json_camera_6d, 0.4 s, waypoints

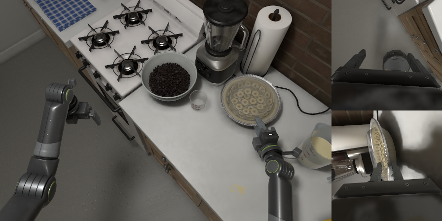R 349 50 940, -6 -67 74, 9 74 67, 26. L -320 42 961, 6 45 89, 100 4 -9, 110. Camera 1836, -7 -45 -89
{"right": {"position": [0.349, 0.050, 0.940], "rotation": [0.994, -0.107, -0.021, 0.094, 0.739, 0.668], "gripper": 0.026}, "left": {"position": [-0.320, 0.042, 0.961], "rotation": [0.074, -0.891, 0.448, 0.995, 0.037, -0.091], "gripper": 0.110}}

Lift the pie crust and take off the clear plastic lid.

{"right": {"position": [0.348, 0.050, 0.941], "rotation": [0.994, -0.107, -0.022, 0.094, 0.739, 0.667], "gripper": 0.000}, "left": {"position": [-0.320, 0.042, 0.961], "rotation": [0.074, -0.892, 0.447, 0.995, 0.036, -0.092], "gripper": 0.110}}
